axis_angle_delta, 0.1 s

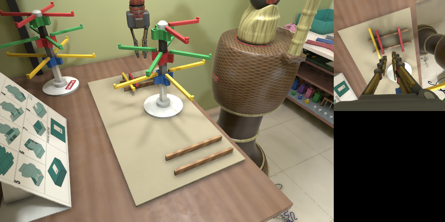R 553 -80 195, -1 0 -100, -100 4 1, 16. Base. Camera 685 897 634, -20 -76 -62, -97 25 0

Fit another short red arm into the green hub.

position: 2.6 -2.3 -5.3; rotation: -0.02 -0.11 0.99 8.4
base: 0.0 0.0 0.0
